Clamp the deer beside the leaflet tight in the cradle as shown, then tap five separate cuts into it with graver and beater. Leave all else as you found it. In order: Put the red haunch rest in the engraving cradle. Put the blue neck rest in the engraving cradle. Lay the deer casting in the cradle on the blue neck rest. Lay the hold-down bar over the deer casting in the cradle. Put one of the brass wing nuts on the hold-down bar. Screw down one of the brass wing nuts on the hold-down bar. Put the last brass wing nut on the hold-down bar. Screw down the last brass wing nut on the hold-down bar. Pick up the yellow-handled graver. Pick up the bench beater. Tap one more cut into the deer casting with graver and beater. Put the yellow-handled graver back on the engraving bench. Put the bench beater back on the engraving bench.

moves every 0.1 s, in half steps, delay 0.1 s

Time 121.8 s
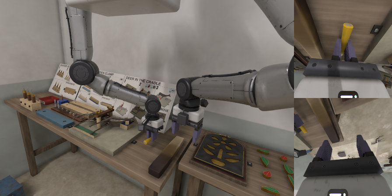C518 R535582378508599511581500441070e561505303 L509603418509599495439510578013e429527421

R442592536511486491500e441548544 L440470534506586483500
R457570528507492495500 L440474534512586485500
R474546517504496498500 L440476534517584488500
R487524507 L442478532523582490500e447468583
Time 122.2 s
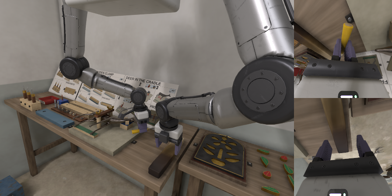C518 R526596384511598517585500447070e551513311 L498598424516599494489508599013e414522439

R496512502 L444478530529578493500e456466574
L446478532537574496500
R500502500 L448480533542570498500
L448480531548566501500
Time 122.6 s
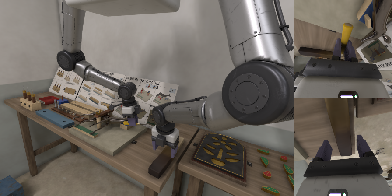C518 R525599385511598518585500447070e550514312 L485592432521597510549481585013e405515452

L450478531552560502500
L452478531554554504500
L454478531558550504500
L457476530560546504500
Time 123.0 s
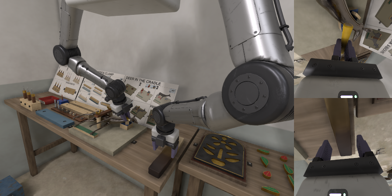C518 R525599385511598517585500447070e550514312 L476588438527591533576459551013e397511456

L457474528562540507500
L457472528564536507500e482490502
L457472526566532507500
L457468528568530507500
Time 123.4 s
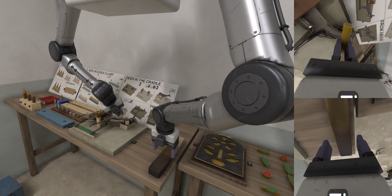C518 R525599384511598517585500447070e550514312 L467583443537571560586450505013e393508457

L457466524567526509500
L457464522567524509500
L455462521569520511500
L456460517571518514500
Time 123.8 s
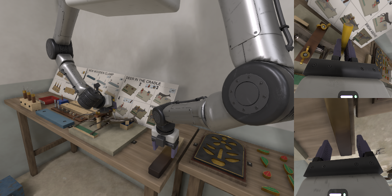C518 R525599384511598517585500447070e550514312 L458575448547539579587463466013e389507455

L461460512569514515500e498500498
L471470507561510517500
L483484504549506515500e503508486
L492504501529504509500e501510476
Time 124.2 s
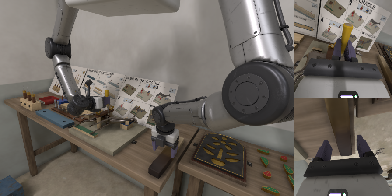C518 R525599385511598517585500447070e550514312 L451568451553506585585493447013e389507454

L496518500e502510478
L500518500502500502500e503508486
L502510500
L500504500
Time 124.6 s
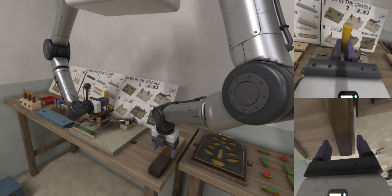C518 R525599384511598517585500447070e550514312 L450571451554500584584501446013e390509450

hold
hold
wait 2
R508516517
R516534534500502500500
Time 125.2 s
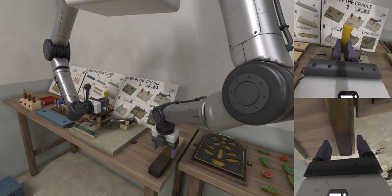C518 R525599385511598517585500447070e550514313 L450571451554500584584501446013e390509450

R520548540
R517552528
R510550515
R507542511
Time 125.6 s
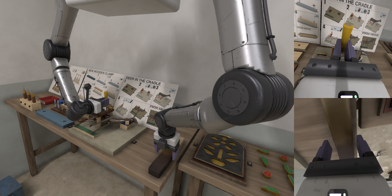C518 R529609391511598517584500446070e549519321 L450571451554500584584501446013e390509450

R503526506
hold
hold
R498500498500500500494
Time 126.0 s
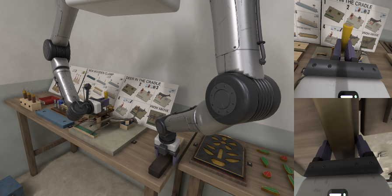C518 R530614392511598517584500446070e548520323 L450571451554500584584501446013e390509450

R498500500
hold
hold
R500500500500500500494
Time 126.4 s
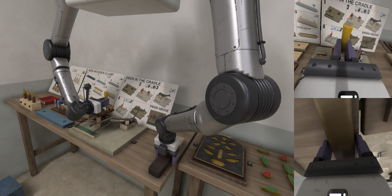C518 R529614392511598517584500446064e548520323 L450571451554500584584501446013e390509450

hold
R500500500500500500494
hold
R500500500500500500494
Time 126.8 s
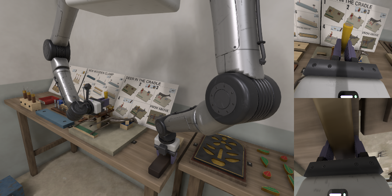C518 R529614392511598517584500446053e548520323 L450571451554500584584501446013e390509450

hold
hold
hold
R500480500
R500458500500498500500e518490484
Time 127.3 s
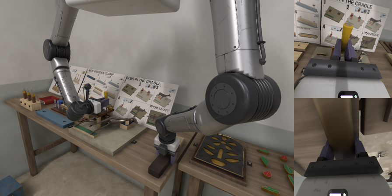C518 R529614392511598517584500446053e548519323 L450571451554500584584501446013e390509450

R495444506500490500500e526488483
R491440511502478500500e529490489
R473428527502464500500e532494501
R462414540500452500500 L500500500
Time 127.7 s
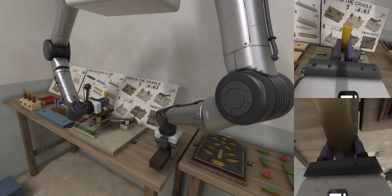C518 R528602394509598519590500456053e554517320 L450571451554500584584501446013e390509450

R450408551500440500500
R444408556502430500500
R440410558502424500500
R437412560502420500500
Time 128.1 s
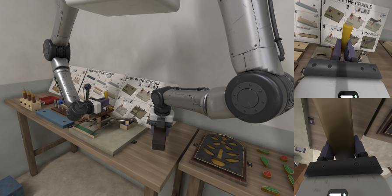C518 R517583404500598521600500500053e561519330 L450571451554500584584501446013e390509450

R437416562500418500500
R435418561500416500500e518516613
R431420563500418500500e509512624
R429424565502422500500
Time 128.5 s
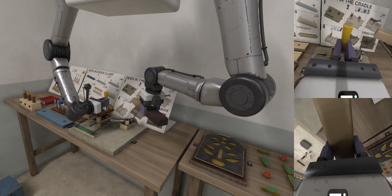C518 R504566416488598517582500557053e565522352 L450571451554500584584501446013e390509450

R424428568500428500500
R424434570500438502500
R426440571500452502500
R431448563500464500500
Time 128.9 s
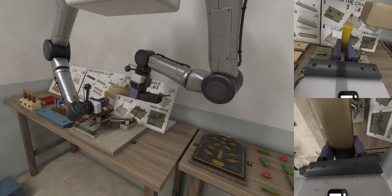C518 R489552430482598509545500589053e558522378 L450571451554500584584501446013e390509450

R447462549500476500500
R464476532502488502500
R482488516502496502500
R491492507
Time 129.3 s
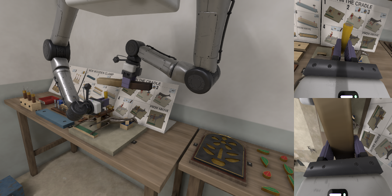C518 R479545439481598506531500595053e551520390 L450571451554500584584501446013e390509450

R498496504500498500500
hold
hold
hold
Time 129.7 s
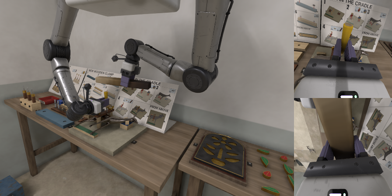C518 R478544440481598506530500595053e551520390 L450571451554500584584501446013e390509450

hold
R498500502500500502500 L500516500498500500500
R498514502 L500530502
R498580502500500502500 L500524500
R498630500
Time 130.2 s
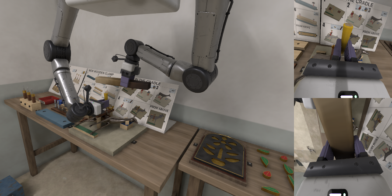C518 R478547440480598506530500596053e550520389 L450575451554500584584500446013e391511449

R500540498
R502410498 L500502498
R508392501 L502490498
R513454495 L506482499
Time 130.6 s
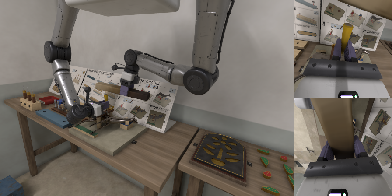C518 R478547440480598506530500596053e551520389 L450574451553500584584500447013e391510449

R515496492 L513488493
R517500494 L519502490
L517514494
R504510498 L506518497
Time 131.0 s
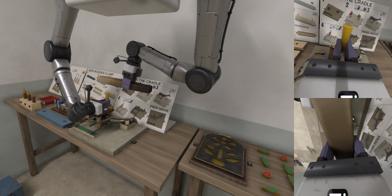C518 R481547439480598506530500595053e553520388 L453574449554500584584500446013e392511448

R498580500
R498630500 L498504500
R502540496
R500410498 L500500500
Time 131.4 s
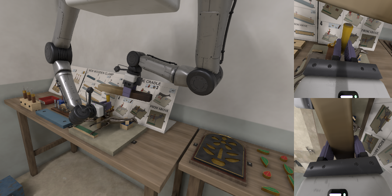C518 R481563439480598505530501595053e553521384 L453575449554500584584500446013e393512448

R503392494 L502490498
R502452484 L503480492
R505492476 L502486478
R504496478 L505498470
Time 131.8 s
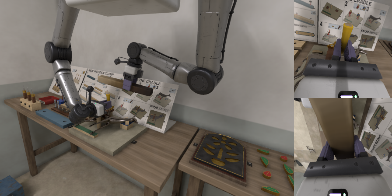C518 R481548437480598506530500595053e555521386 L454573448554501584584500446013e392511448

R503496486 L504510478
R501512494 L503516492
R498580500 L498512502
R500630500
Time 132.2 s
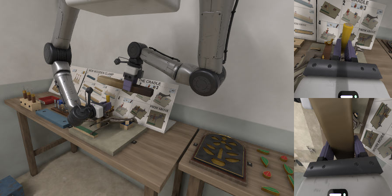C518 R481550434480598506530500595053e555521383 L454575445554500584584500446013e393513445

R502540498
R502410502 L500500500
R503392510 L502490502
R509452513 L503480506
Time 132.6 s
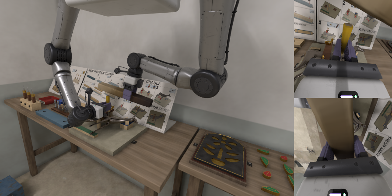C518 R482550435480598506530500595053e556521384 L454574445554501584584500446013e393513445

R511492513 L509486513
R511496513 L514500518
R507498509 L513512513e515506508
R502512504 L505518507
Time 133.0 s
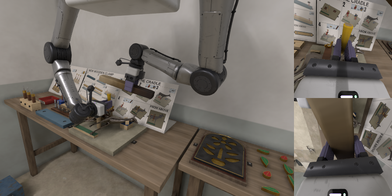C518 R484549437480598506530500595053e557520385 L456573447554501584584500446013e394512447

R498580502
R500628500 L498504500
R502538496
R502410498
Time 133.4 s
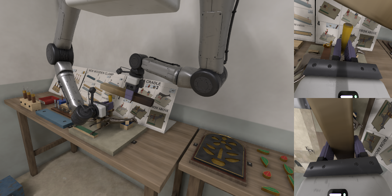C518 R484566437480598505530501595053e556522382 L456575448554500584584500446013e395513447

R508394503 L502490500
R512456499 L506482499
R516494498 L514488498
R516500500 L520504498
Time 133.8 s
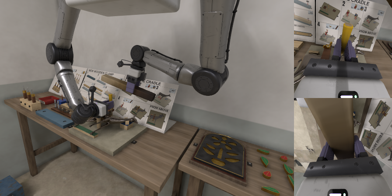C518 R486551437480598506530500595053e558520384 L457573447554501584584500446013e394512448

R512500501 L518514500
R504512500 L508518499
R498580500
R500624498 L498504500
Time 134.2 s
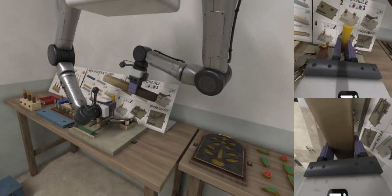C518 R487553437480598506530500595053e559521383 L460575447554500584584500446013e397514447

R500510496
R500358500 L498500500
R502352504 L500486502
R500438500 L498470502
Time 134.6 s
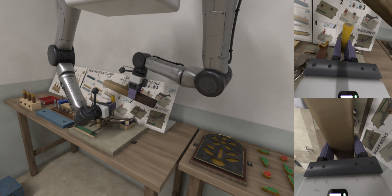C518 R488548437479598507530500595053e560520385 L460575447554500584584500446013e396514447

L498474498
R498498500
hold
hold
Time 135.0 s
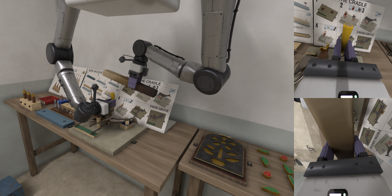C518 R488545437480598506530500595053e559520385 L460571447554501584584500446013e394512448

R500492498500504500500 L500494500492500495500
R504490496500510500500 L502490496483498490500
R511510487500522498500 L507494491466498478500
R523540476499534494500 L512502485453496469500e493492507
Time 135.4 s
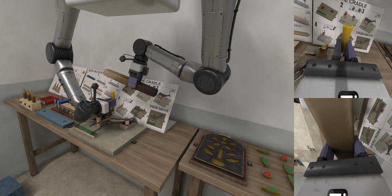C518 R488544437480598507535500594053e559520383 L460570447553505585585492447013e393511449

R535566459497546494500 L512508481446494464500e493492507
R545580453495556493500 L512512483444494462500e491492507
R550588443493564493500 L512518481442496462500e491494505
R553590441493568491500 L514522479446496462500e495496506
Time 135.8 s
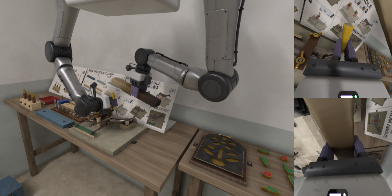C518 R496559428488599509566501575053e560523365 L463572443554524581578451462013e391510450

R555586439493572493500 L512520483459496471500
R557584438491574493500 L511516487476498483500
R557584436490576495500 L507512491487498493500
R557582436490576497500
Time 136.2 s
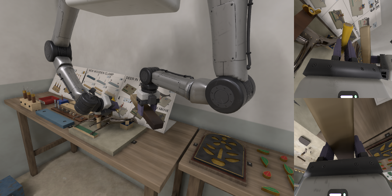C518 R509580413498600506597500525053e558524346 L465576440557535574568430480013e392510450

R559580434490572499500 L500502498498500498500
R560578432492570501500
R559574434492566501500
R557572436492558501500
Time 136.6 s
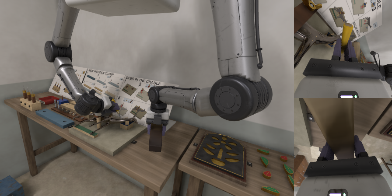C518 R519595401499600500598501479053e555521331 L465576439558535574568429481013e392510450

R548564449496548502500
R534552463498536502500
R516540482498522502500e496500500
R505532494
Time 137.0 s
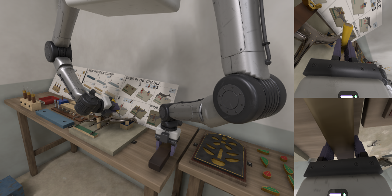C518 R528608391497600496586500449053e553520327 L465576439558535574568429481013e392510450

R502526502500502500500
R500524500
R500514500
hold
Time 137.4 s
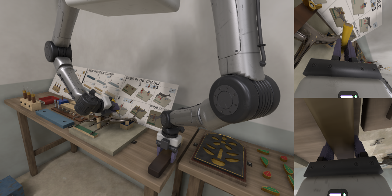C518 R529614391497600496585500447053e552521329 L465576439558535574568429481013e392510450

hold
R500478500 L495496506515502512500
R500454502500498500500 L491490513532504523500
R495440510500488504500 L488486517545504533500
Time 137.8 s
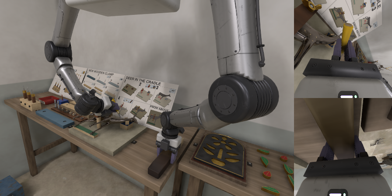C518 R528609391497600496585500447053e553520327 L464575441556532577573437473013e392510449

R488436523501476508500 L488484517554506538500
R473422545501464514500 L488484519560506541500e512508497
R461410562502452516500 L488484519560506541500e514508501
R454404576504442519500 L492484521554504536500
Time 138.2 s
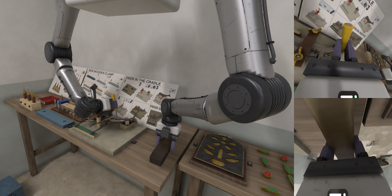C518 R525596397491599495593507465053e559520331 L462572444553516583583470453013e394512449

R449404579506436519500 L490486519545504529500
R447406579508428517500 L493498511528502519500
R445408581512422515500 L497510506511502509500
R445410579517416512500 L502510500
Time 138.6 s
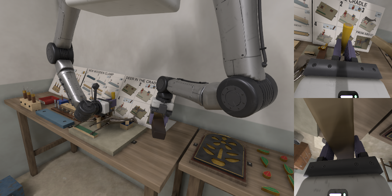C518 R514576413482598493597519514053e564522349 L461571447553503585585500447013e395513449

R446410575517414506500 L500506500500500500500
R444414570518412498500
R443420564519414490500
R442426554516422482500
